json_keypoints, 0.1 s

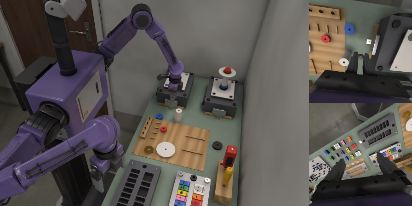R 369 -330 374, 0 0 -100, 29 96 0, 94. L 418 392 125, 0 0 -100, 6 100 0, 19. Base. Camera 628 -732 1092, -21 72 -66, 96 29 1
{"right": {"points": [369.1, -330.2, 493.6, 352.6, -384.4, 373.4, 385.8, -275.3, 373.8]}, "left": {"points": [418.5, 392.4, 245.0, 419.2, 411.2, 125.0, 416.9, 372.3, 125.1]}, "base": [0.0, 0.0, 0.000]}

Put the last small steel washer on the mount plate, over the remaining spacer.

{"right": {"points": [369.1, -330.3, 493.5, 352.6, -384.6, 373.4, 385.8, -275.5, 373.7]}, "left": {"points": [433.0, 464.1, 257.9, 434.0, 473.6, 137.9, 432.4, 453.7, 138.0]}}
